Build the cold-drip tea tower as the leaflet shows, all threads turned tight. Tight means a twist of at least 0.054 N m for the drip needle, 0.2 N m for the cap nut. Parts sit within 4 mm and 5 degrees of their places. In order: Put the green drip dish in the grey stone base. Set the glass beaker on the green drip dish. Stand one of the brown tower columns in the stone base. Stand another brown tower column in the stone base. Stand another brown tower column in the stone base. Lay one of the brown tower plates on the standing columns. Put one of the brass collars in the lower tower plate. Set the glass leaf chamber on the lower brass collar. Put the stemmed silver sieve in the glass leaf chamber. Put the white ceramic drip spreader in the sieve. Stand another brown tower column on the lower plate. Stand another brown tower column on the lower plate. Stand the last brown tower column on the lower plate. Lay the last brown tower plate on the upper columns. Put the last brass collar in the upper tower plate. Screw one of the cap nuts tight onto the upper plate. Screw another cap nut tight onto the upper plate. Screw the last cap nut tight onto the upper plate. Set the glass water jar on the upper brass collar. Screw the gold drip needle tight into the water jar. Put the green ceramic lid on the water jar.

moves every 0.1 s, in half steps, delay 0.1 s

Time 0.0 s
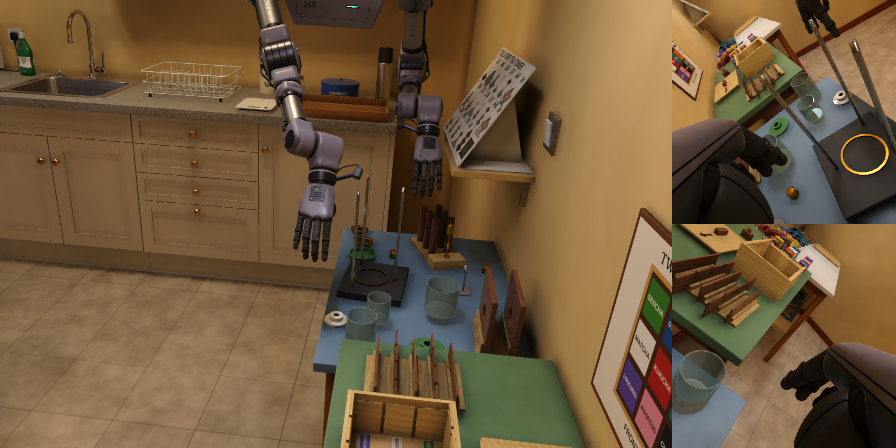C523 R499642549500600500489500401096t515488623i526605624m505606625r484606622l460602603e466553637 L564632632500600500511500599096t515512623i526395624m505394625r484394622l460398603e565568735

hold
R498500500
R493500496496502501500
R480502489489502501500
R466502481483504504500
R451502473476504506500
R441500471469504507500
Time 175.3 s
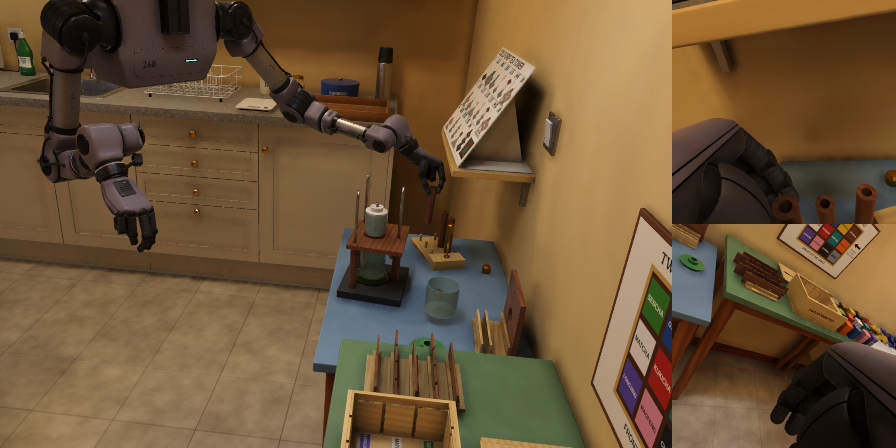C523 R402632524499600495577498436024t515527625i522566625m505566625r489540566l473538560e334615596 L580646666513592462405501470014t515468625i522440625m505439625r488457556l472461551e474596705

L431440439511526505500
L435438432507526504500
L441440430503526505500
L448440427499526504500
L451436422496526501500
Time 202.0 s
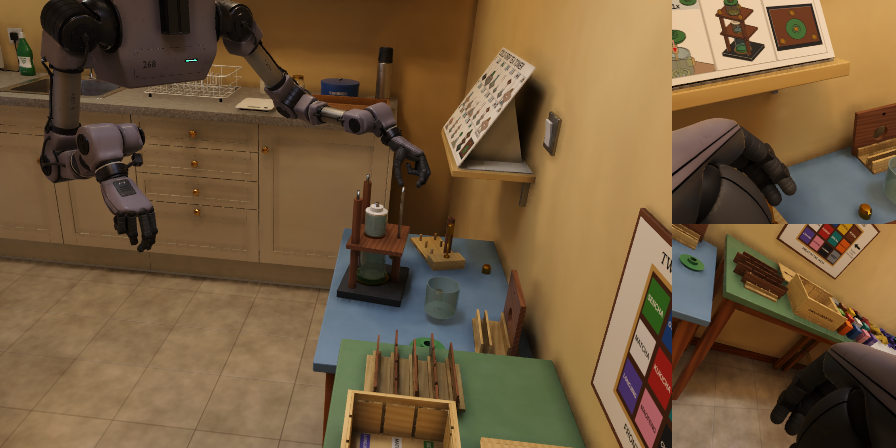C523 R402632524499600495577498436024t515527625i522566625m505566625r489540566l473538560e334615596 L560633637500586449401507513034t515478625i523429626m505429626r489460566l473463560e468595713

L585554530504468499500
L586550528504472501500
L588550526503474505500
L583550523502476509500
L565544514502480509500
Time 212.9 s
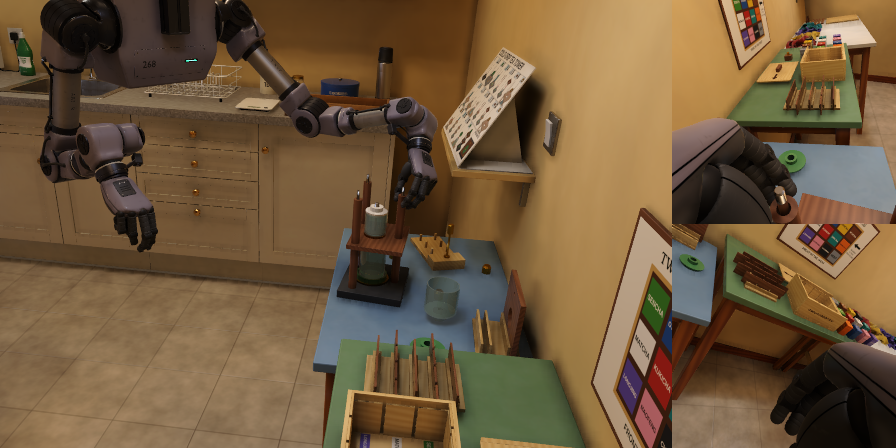C523 R402632523499600495577498436024t515527625i522566625m505566625r489540566l473538560e334615596 L548629594461590484460499592031t515476625i522431625m505431625r488459561l473463556e487594660

L511476505r500501503
L518452509500500498500
L510432509501496494500
L491424510505490489500
L461422517508486484500
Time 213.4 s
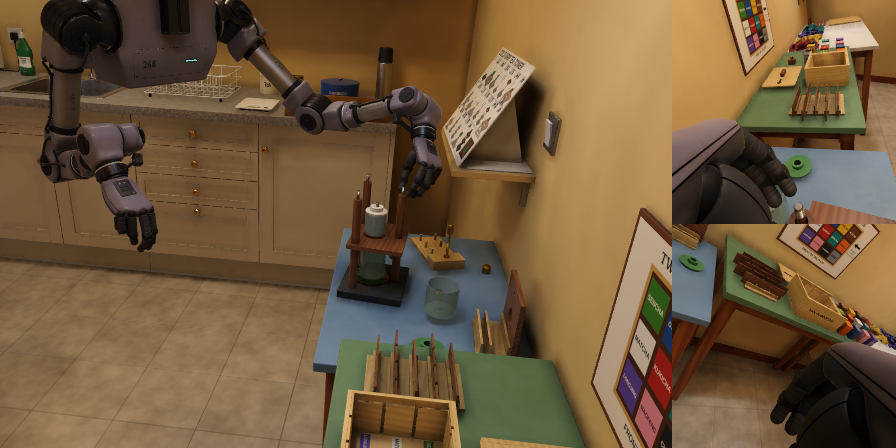C523 R403632523499600495577498436024t515527625i522566625m505566625r489540566l473538560e334615596 L551620595463591483459500591030t515476625i523430625m505431625r489460566l473463559e489592661

L435430523511484482500
L415456536514486485500
L405480550517486488500
L406506561517486488500
L412524563514486487500
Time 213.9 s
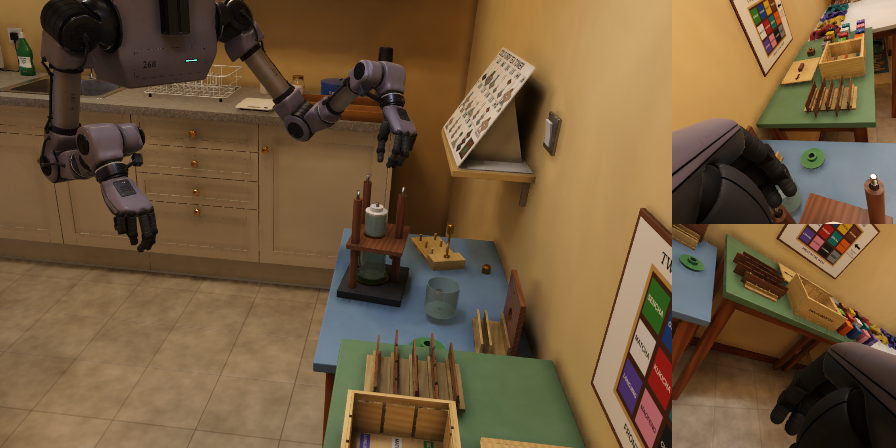C523 R402632523499600495577498436024t515527625i522566625m505566625r489540566l473538560e334615596 L534606604480597490446498584030t515476625i523430625m505431625r489460566l473463559e479602673

L413540559506486483500
L413552552501484480500
L412564548500482482500
L419570546501484486500
L429572546507486489500
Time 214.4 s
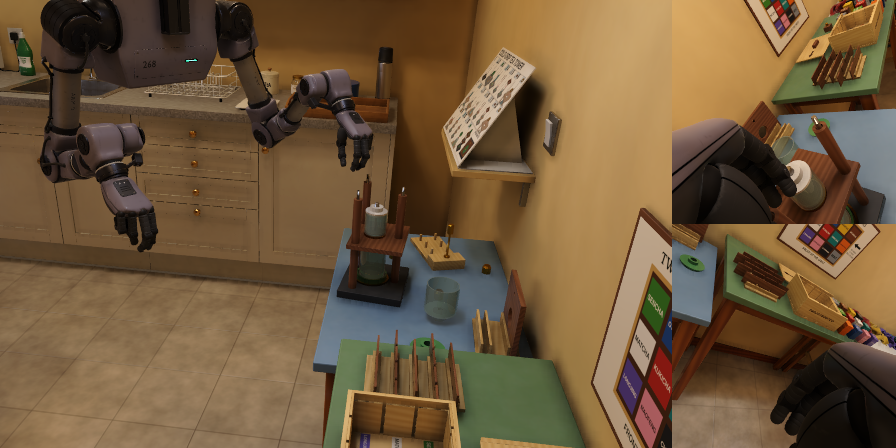C523 R402633524499600495577498436024t515527625i522566625m505566625r489540566l473538560e334615596 L512616619498600493434504575030t515476625i523430625m505431625r489460566l473463559e449614689

L437568546510486492500
L447554538512488495500
L462538530511492497500
L479522517
hold
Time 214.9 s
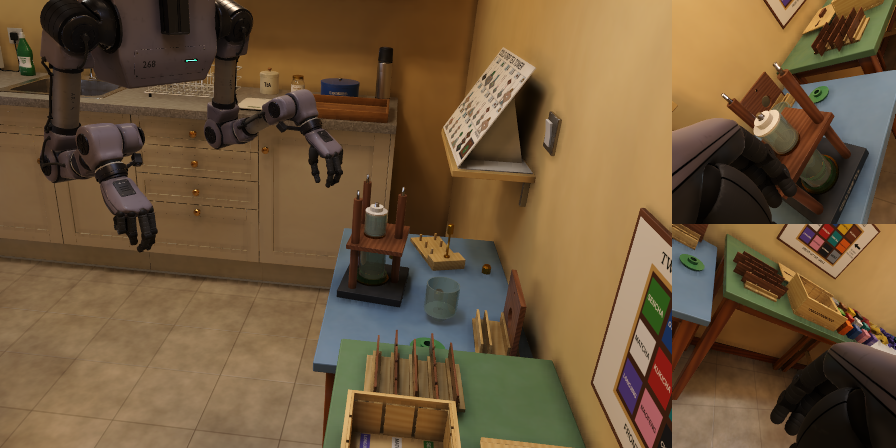C523 R402632523499600495577498436024t515527625i522566625m505566625r489540566l473538560e334615596 L497632630505600501426504567030t515476625i523430625m505431625r489460566l473463559e415616688

L502500500502500500500
hold
hold
hold
B502499504
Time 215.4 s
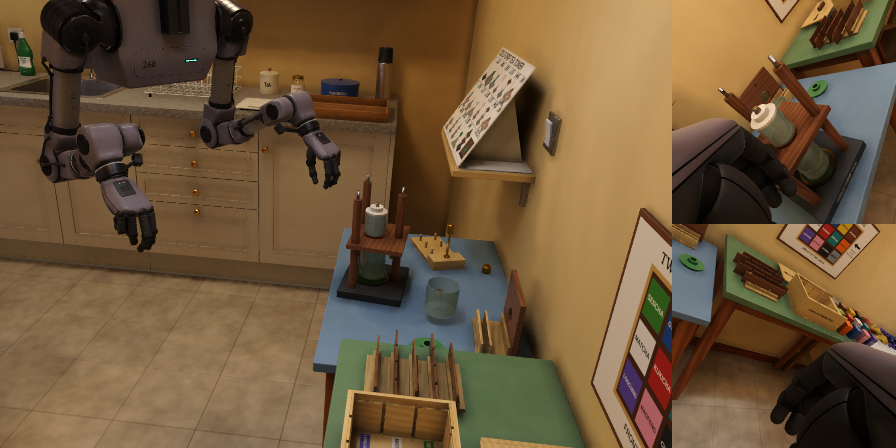C523 R402632524499600495577498436024t515527625i522566625m505566625r489540566l473538560e334615596 L496633631505600502426502567030t515476625i523430625m505431625r489460566l473463559e414615687

B504497512
B507495521
B511494529
B514492536
B517491545
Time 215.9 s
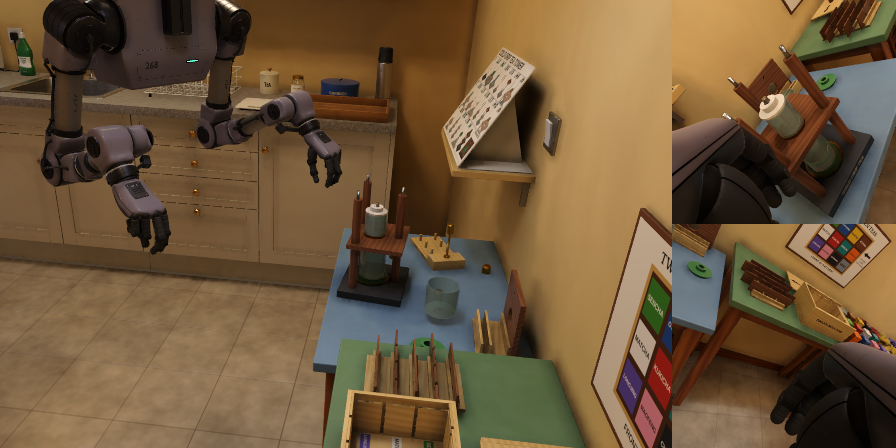C523 R411633521499600495581498442024t515527625i522566625m505566625r489540566l473538560e338615590 L497633635505600502421502562030t515476625i523430625m505431625r489460566l473463559e412615686

B519489551
B521488557
B523487564
B526486571
B528486575
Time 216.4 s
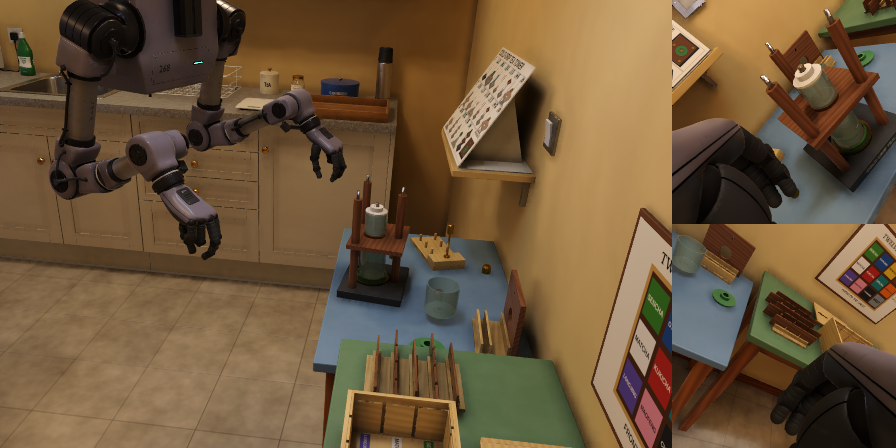C523 R436632518500600495590498457024t515527625i522566625m505566625r489540566l473538560e352615571 L499633645504600503411502546030t515476625i523430625m505431625r489460566l473463559e406615679

B529485577
B530484580
B530484581
B532484585
B532484585
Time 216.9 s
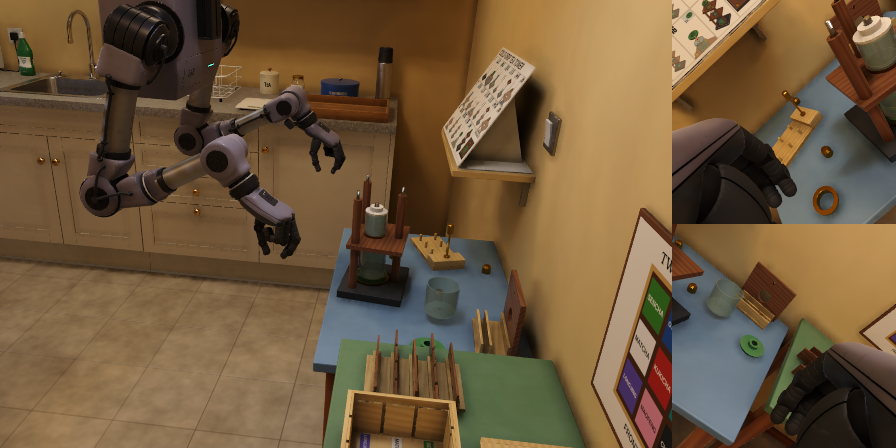C523 R479633523501600495599498489024t515527625i522566625m505566625r489540566l473538560e379615549 L498633664503600504401502516030t515476625i523430625m505431625r489460566l473463559e399615668

B531484582
B530484582
B530484581
B529485578
B527486573
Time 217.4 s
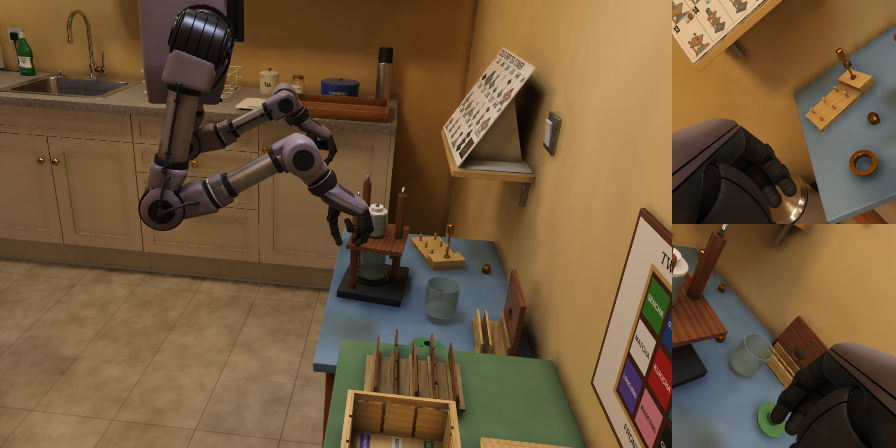C523 R516632540503600495598498519024t515527625i522566625m505566625r489540566l473538560e413615535 L492633680502600505401503485030t515476625i523430625m505431625r489460566l473463559e396615654

B525486568
B523487562
B521489555
B518490548
B515491542
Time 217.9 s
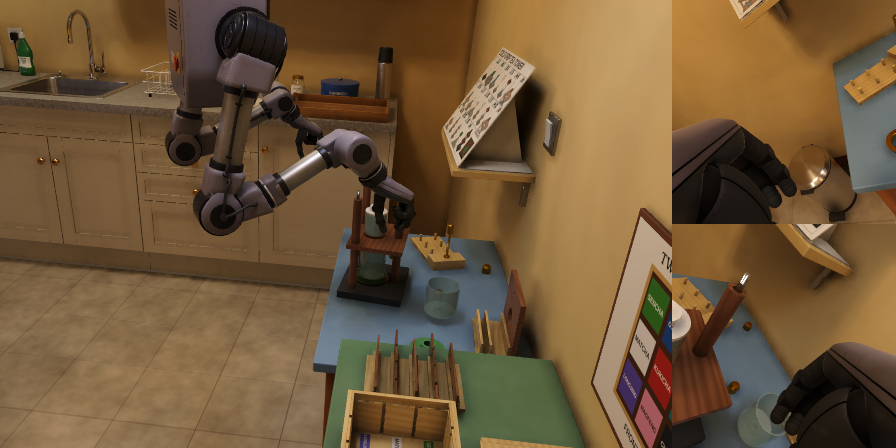C523 R540632561504600496591498541024t515527625i522566625m505566625r489540566l473538560e443615531 L484633692501600505407503463030t515476625i523430625m505431625r489460566l473463559e397615643

B512493533
B509495526
B506496518
B503498509
hold
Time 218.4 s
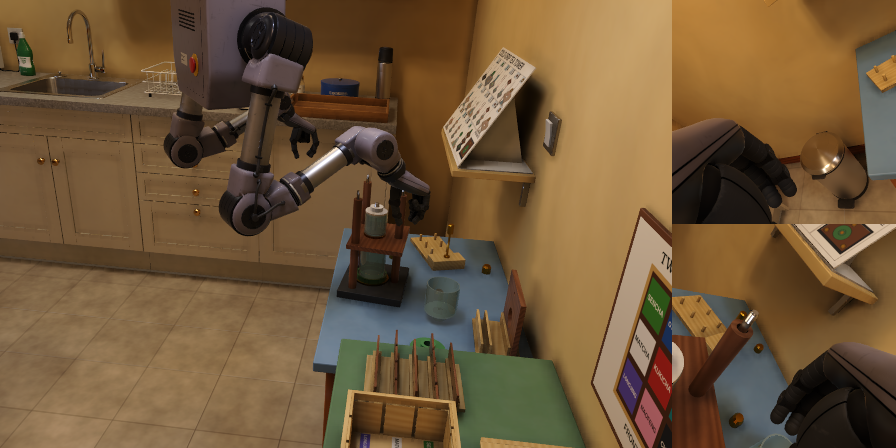C523 R549632571504600497586498550024t515527625i522566625m505566625r489540566l473538560e457615532 L480633696500600506412502453030t515476625i523430625m505431625r489460566l473463559e399615638

hold
hold
hold
hold
R505500497502502500500
R525502484508508500500t500498500i500502500m500502500
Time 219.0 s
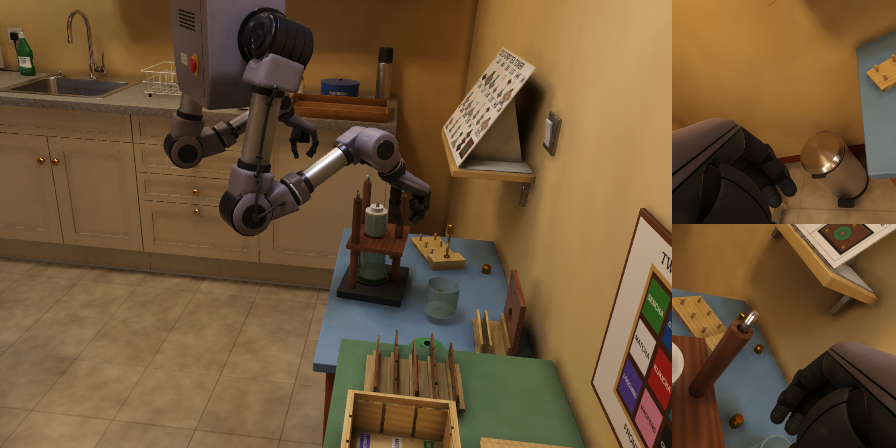C523 R549632571504600497586498550024t515527625i522566625m505566625r489540566l473538560e457615532 L480633696500600506412502453030t515476625i523430625m505431625r489460566l473463559e399615638

R551506469514514501500
R578510460519518505500
R595512458527522509500
R601514451530522512500
R597516444528522513500
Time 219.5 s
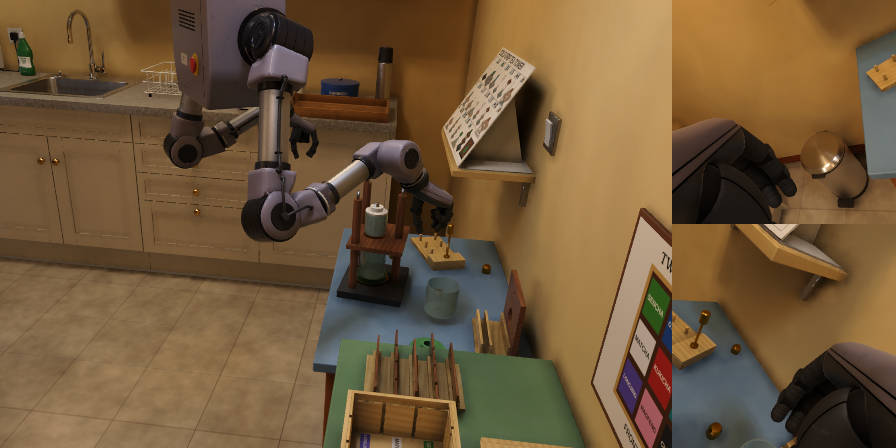C523 R564635564501599511592495538027t515525625i522568625m505568625r489540566l473538560e477605502 L480633696500600505412502453030t515476625i523430625m505431625r489460566l473463559e399615638

R594516437528524513500
R589514432530524514500
R583510422531524510500
R577508416530524505500
R568512416528524503500
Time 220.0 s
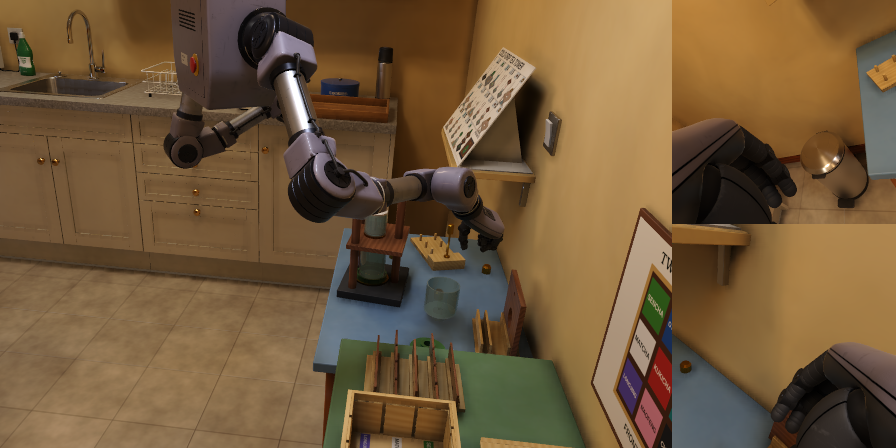C523 R588638548494593537598499517028t515525625i522568625m505568625r489540566l473538560e499581480 L480633696500600505412502453030t515476625i523430625m505431625r489460566l473463559e399615638

R564518415528526503500
R560532418527528500500
R556544425521530499500
R543550443517526498500
R528540464513520499500
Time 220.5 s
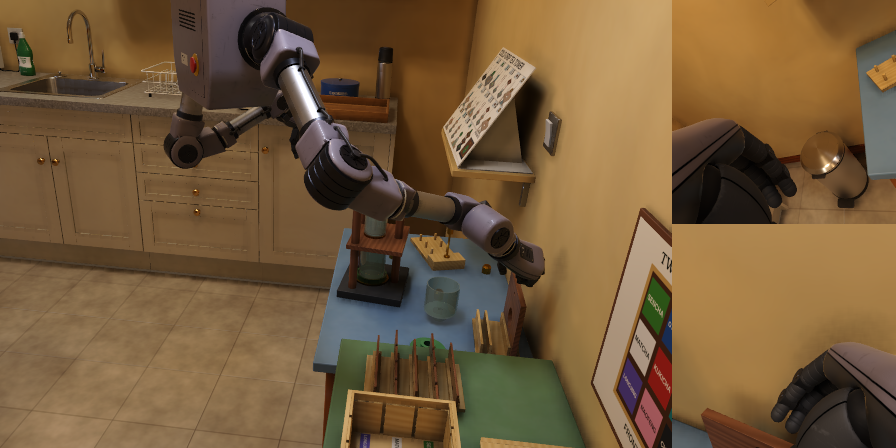C523 R605644526504580560600500493028t515525625i522568625m505568625r489540566l473538560e504577480 L480633696500600506412502453030t515476625i523430625m505431625r489460566l473463559e399615638

R516526479506512500500
hold
hold
hold
R498520501
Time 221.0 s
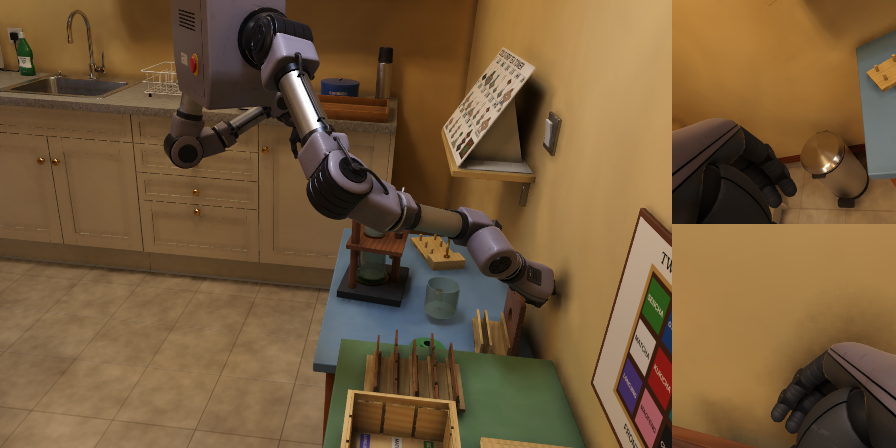C523 R610649521510577564599500484028t515525625i522568625m505568625r489540566l473538560e505582484 L480633696500600506412502453030t515476625i523430625m505431625r489460566l473463559e399615638

R498538501
R498550501
R500550500
R500544500
R500534502
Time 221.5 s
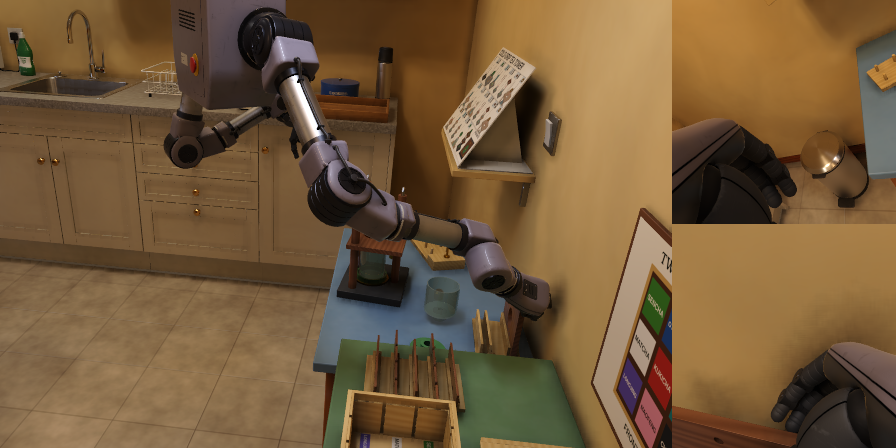C523 R609659522510577564599500484028t515525625i522568625m505568625r489540566l473538560e506588490 L480633696500600506412502453030t515476625i523430625m505431625r489460566l473463559e399615638

R500518500
hold
hold
Rt500503500i500498500m500498500
Rt500506500i500495500m500495500
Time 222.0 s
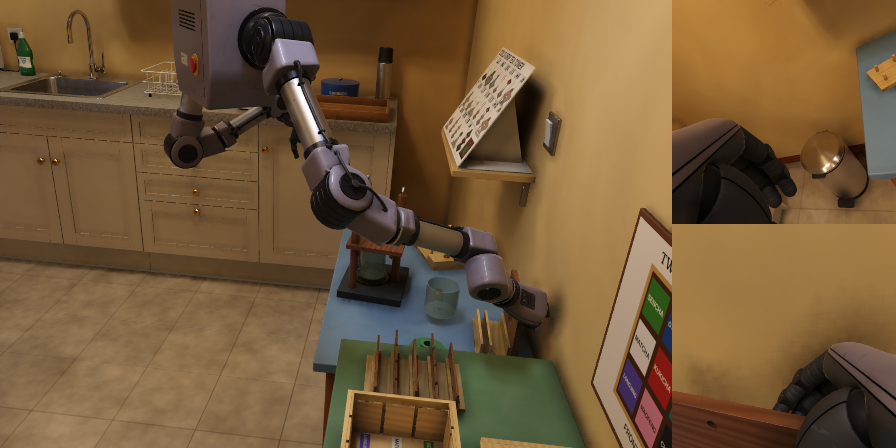C523 R609663522510577563599500484027t515525625i522568625m505568625r489540566l473538560e506591493 L480633696500600506412502453030t515476625i523430625m505431625r489460566l473463559e399615638

Rt500506500m500495500
Rt500505500i500495500m500495500
Rt500505500i500495500m500495500
Rt500505500i500495500m500495500
Rt500505500i500495500m500495500
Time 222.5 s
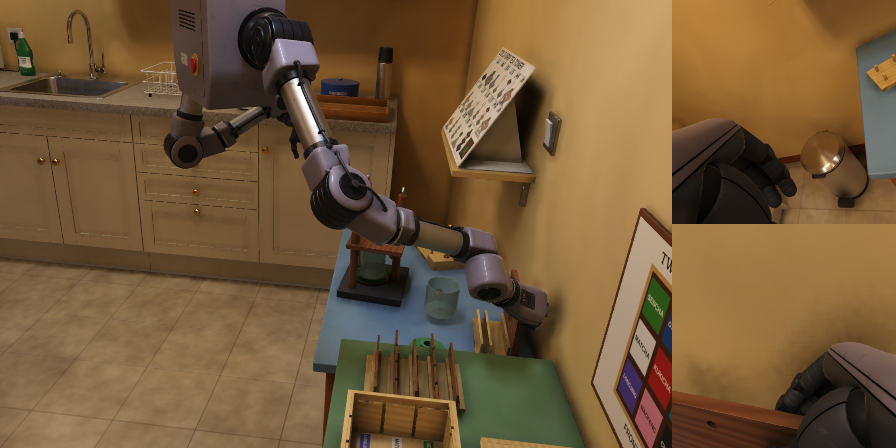C523 R609663522510577563599500484012t515534625i522561625m505560625r489540566l473538560e506591493 L480633696500600506412502453030t515476625i523430625m505431625r489460566l473463559e399615638

Rt500501500i499495500m500499500
Rt500509497i500496499m500496498l500500499
Rt503525489i499489495m500489494r500500498l500500498
Rt505539480i499482491m500482490r500500497l500500497
Rt506541477i498479490m500480489
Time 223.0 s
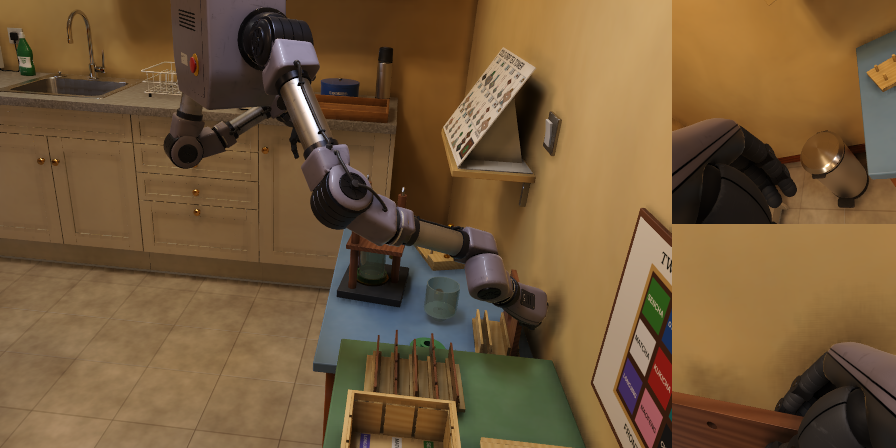C523 R609663522510577563599500484006t515537624i521558625m505558625r489540565l473538558e506591493 L480633696500600506412502453030t515476625i523430625m505431625r489460566l473463559e399615638

R500496500r500500497l500500498
R500480500m500480489r500500497l500500498
R500462498l500500498
R500448498t507539478r500500497l500500498
R500446500
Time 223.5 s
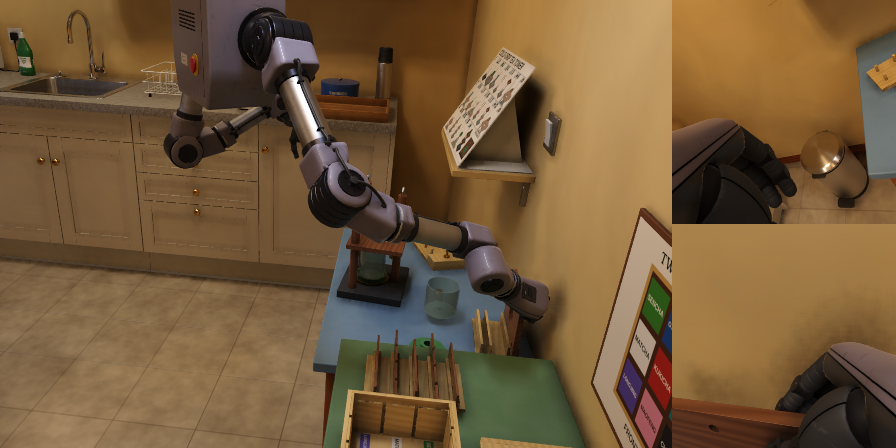C523 R609658522510577563599500484005t514537624i521558625m505558625r489540560l473538555e505589491 L480633696500600506412502453030t515476625i523430625m505431625r489460566l473463559e399615638

R500450502r500501497l500501498
R500458502
R500476502
R500492502r500501499l500501498
hold
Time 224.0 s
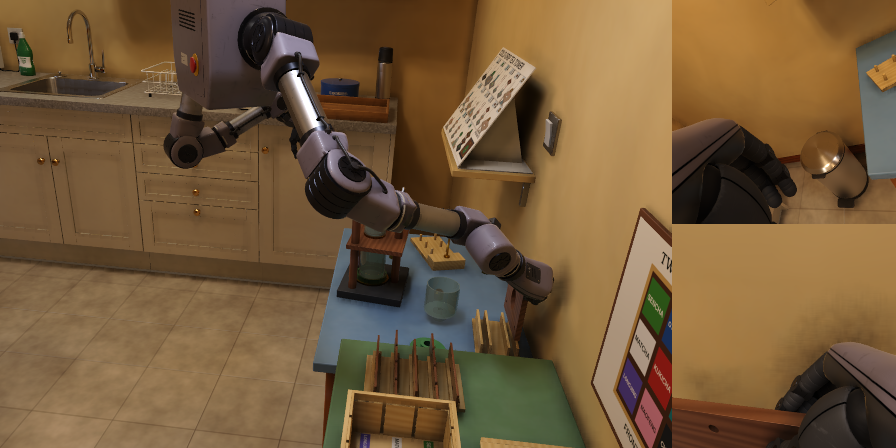C523 R609648522510577563599500484005t514537624i521558625m505558625r488541557l473539553e504581483 L480633696500600506412502453030t515476625i523430625m505431625r489460566l473463559e399615638

hold
R494488509504496509500
R486478521507490520500
R481470528510488527500
R475466533513486530500
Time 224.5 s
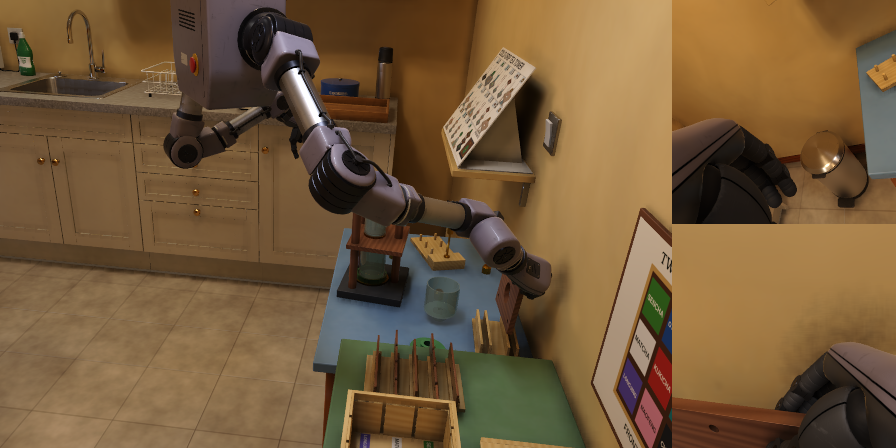C523 R607646524503576565599507487005t514537624i521558625m505558625r488542556l472540551e506578482 L480633696500600506412502453030t515476625i523430625m505431625r489460566l473463559e399615638

R469466533515486531500
R467466533515486531500
R465468533517488531500
R465468533519488532500
R463470532519490532500
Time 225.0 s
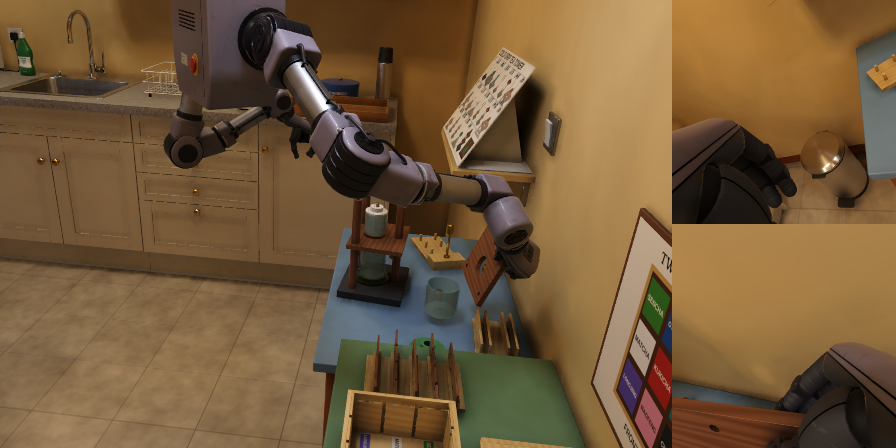C523 R597637534473562574593537502005t514537624i521558625m505558625r488542556l472540551e511570479 L480633696500600506412502453030t515476625i523430625m505431625r489460566l473463559e399615638

R464470530519494532500
R466470531519496532500
R468470529521496532500
R468470529521496532500
R470470530519498532500t508539478i498478490r500501499l500501500
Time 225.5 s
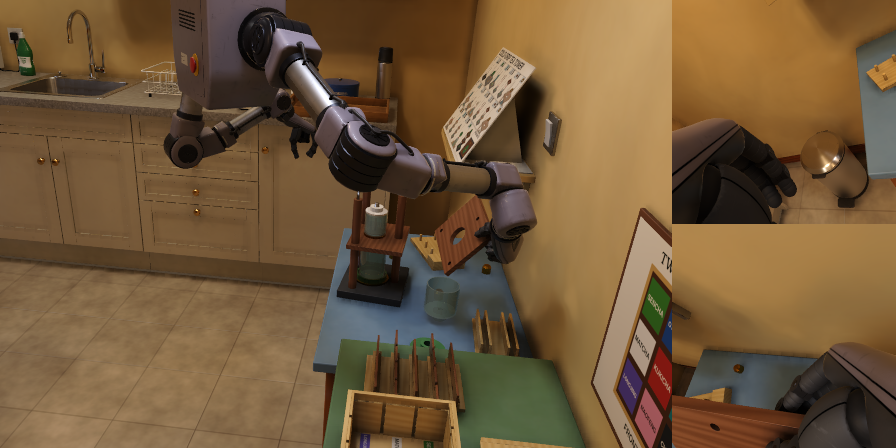C523 R587628543455538581578560515005t515537624i521558625m505558625r488542556l472540551e514567479 L480633696500600506412502453030t515476625i523430625m505431625r489460566l473463559e399615638

R470470530519500532500
R469468532518500533500
R467464533516498533500t506540477i498478489m500483490
R464462536516498533500
R459462541514496534500
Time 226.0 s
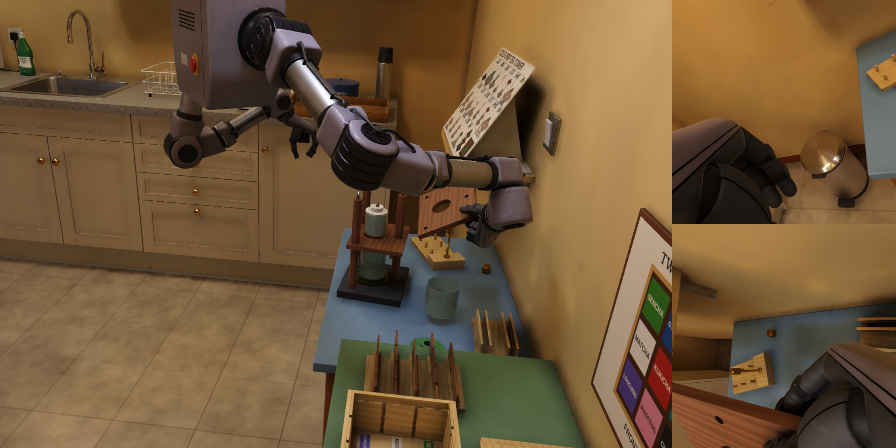C523 R578618551448511585558577526005t517537624i521558625m505556624r488543555l472540551e515567479 L480633696500600506412502453030t515476625i523430625m505431625r489460566l473463559e399615638

R451464548510494535500t505540477m500484492
R446472550502492533500
R437478552498492534500
R431488553491492535500
R429498554487492534500
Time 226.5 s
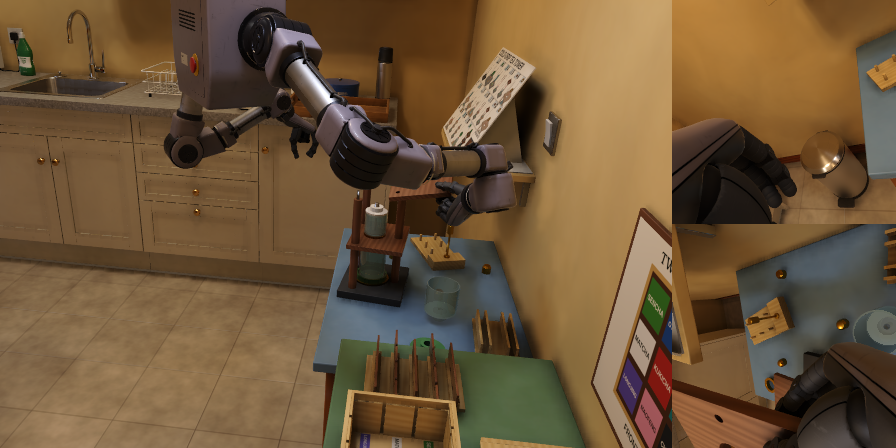C523 R564610565444490582529591531005t517537624i521558625m505556624r488543555l472540551e514566479 L480633696500600506412502453030t515476625i523430625m505431625r489460566l473463559e399615638

R431504553483492529500
R432508551479494526500
R439510547478498523500
R446516542479500519500
R469526525487500511500
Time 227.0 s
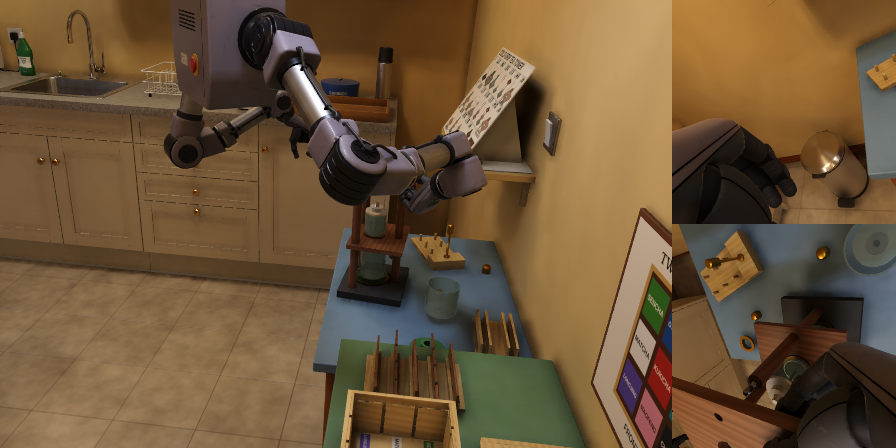C523 R546612578443491581504599514005t517537624i521558625m505556624r488543555l472540551e510574481 L480633696500600506412502453030t515476625i523430625m505431625r489460566l473463559e399615638

R489532510
R500520500
R500508500
Rt504540477
hold
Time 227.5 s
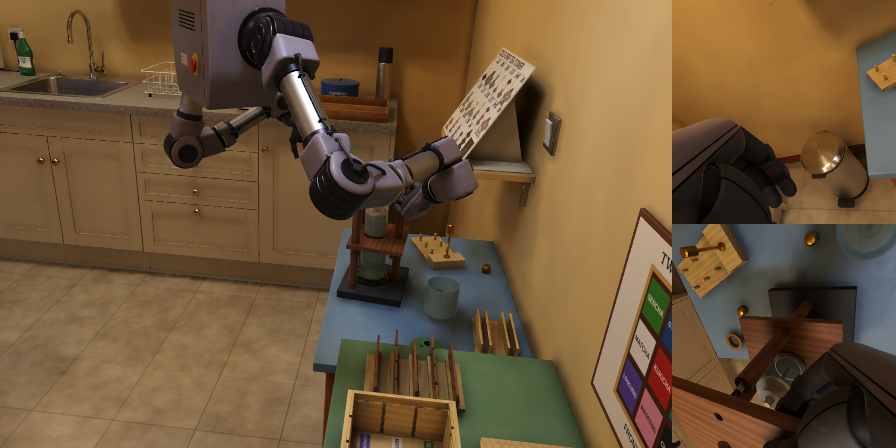C523 R543617580443492582501599510005t517537624i521558625m505556624r488543555l472540551e506583485 L480633696500600506412502453030t515476625i523430625m505431625r489460566l473463559e399615638

R500500500502500500500
R502504499509500496500
R503508497514502493500
hold
R500502498504500499500
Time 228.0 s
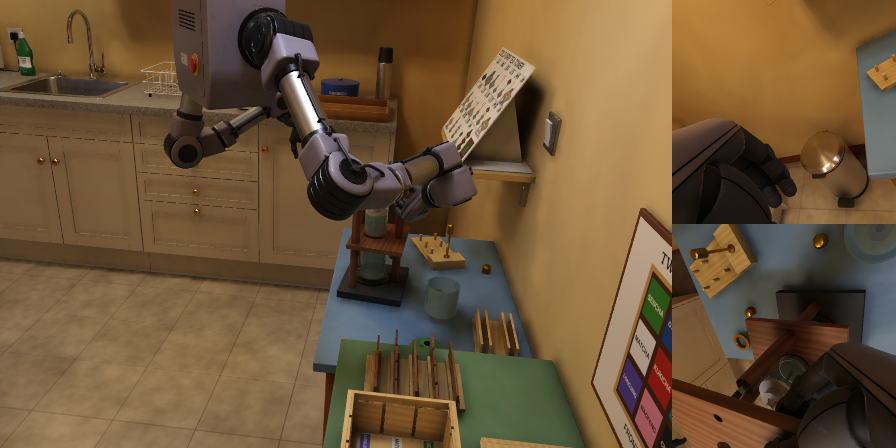C523 R543618580443489582504599516005t516537624i521558625m505556624r488543555l472540551e505583485 L480633696500600506412502453030t515476625i523430625m505431625r489460566l473463559e399615638

hold
hold
R500498500498500501500
R500498502495500503500
hold
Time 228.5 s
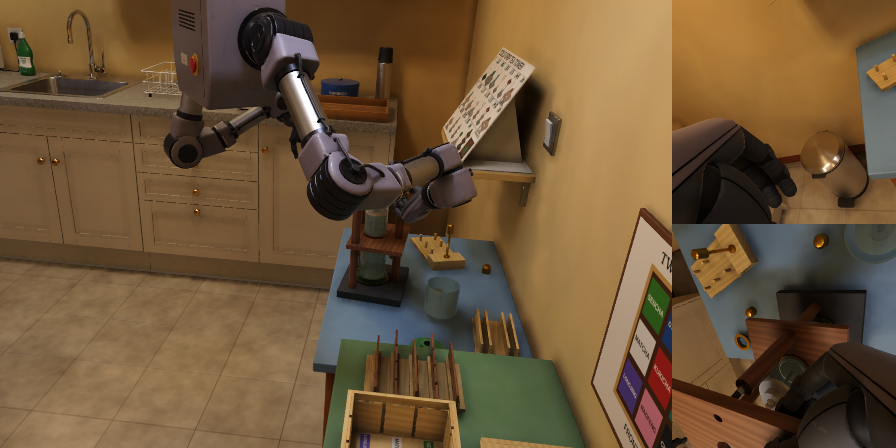C523 R544618580443489581504599516005t516537624i521558625m505556624r488543555l472540551e505583485 L480633696500600506412502453030t515476625i523430625m505431625r489460566l473463559e399615638

hold
R500500500
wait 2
R500506500
R500512500
R500514500
